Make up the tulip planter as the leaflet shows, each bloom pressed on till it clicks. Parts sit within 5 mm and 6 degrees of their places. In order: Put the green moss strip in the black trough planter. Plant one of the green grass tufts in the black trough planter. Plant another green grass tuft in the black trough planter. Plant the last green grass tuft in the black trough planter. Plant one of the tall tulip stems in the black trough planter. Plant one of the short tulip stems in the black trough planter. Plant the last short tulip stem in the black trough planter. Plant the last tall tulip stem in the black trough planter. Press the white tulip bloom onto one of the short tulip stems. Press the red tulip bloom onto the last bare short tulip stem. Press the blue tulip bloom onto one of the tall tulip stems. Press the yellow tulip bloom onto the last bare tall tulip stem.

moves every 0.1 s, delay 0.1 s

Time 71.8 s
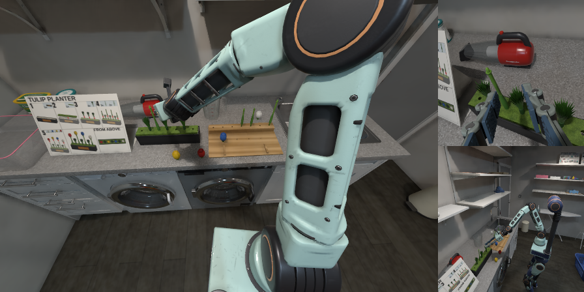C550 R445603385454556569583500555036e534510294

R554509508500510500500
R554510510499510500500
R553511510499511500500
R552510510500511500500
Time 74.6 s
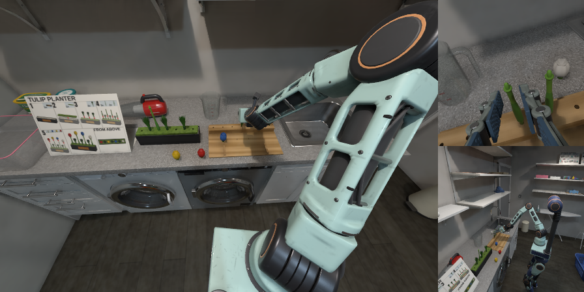C550 R535627412500556583600500500028e563521304

R500500499500500500472
hold
R500500500
hold
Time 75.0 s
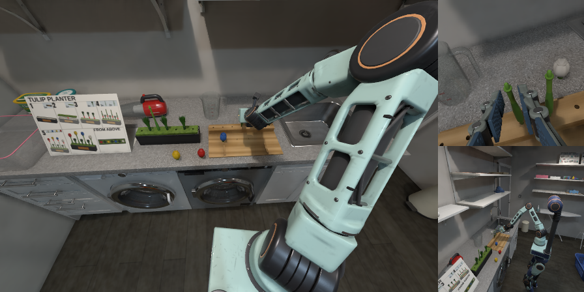C550 R535627411500556583600500500013e563521304

hold
hold
R500499500
R500493500
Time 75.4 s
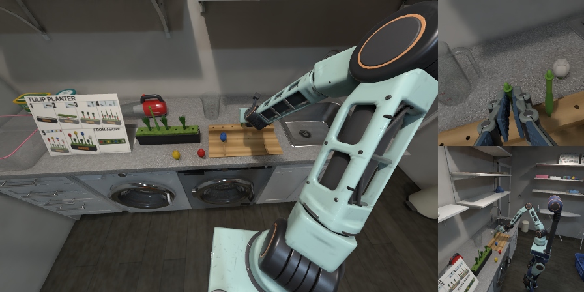C550 R535627411500556583600500500007e563521304

R500485500
R500480500
R500478500
R500482500
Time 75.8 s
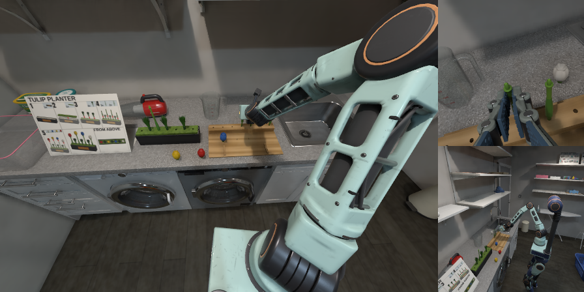C550 R535620411500556583600500500007e560516298

R500488500
R500494501
hold
R500500500
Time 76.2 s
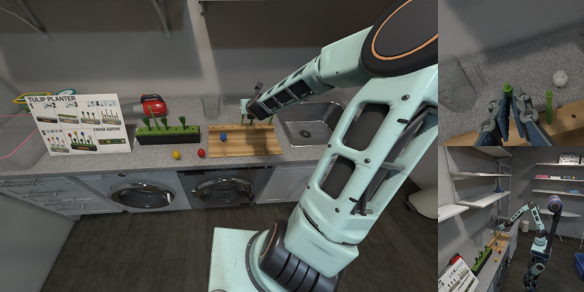C550 R535615412500556583600500500007e558514296

hold
R498500500
R489497499
R477494499501500500500
R462491498502499500500
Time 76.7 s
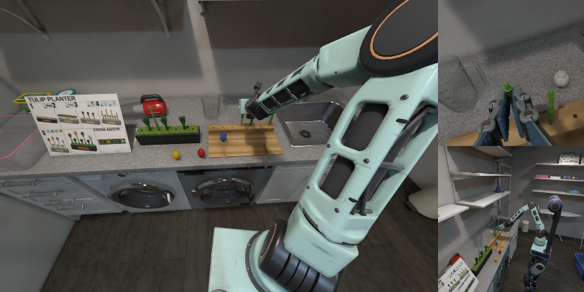C550 R531614411500556583600500500007e555513296

R453489498
R449488498501499500500
R447487498502498500500
R448489497502498500500
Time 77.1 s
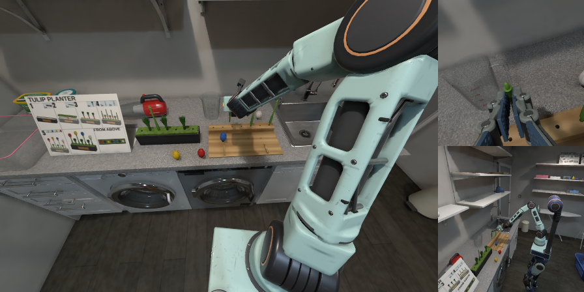C550 R511610411499554584600500502007e545512297

R447489498502498501500
R447490498502498501500
R447491498502498500500
R446491498502498500500
